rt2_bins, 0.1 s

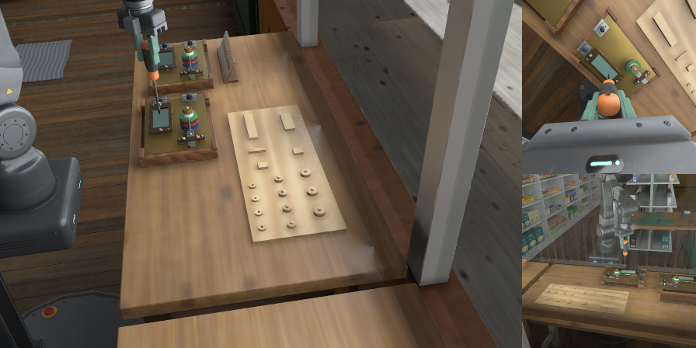R 382 209 218, 0 0 -100, 77 -64 0, 31. Base. Camera 479 -1080 815, 10 79 -61, 99 -16 -4

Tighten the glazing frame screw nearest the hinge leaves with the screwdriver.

0 128 133 128 129 128 169 255 128 128 128
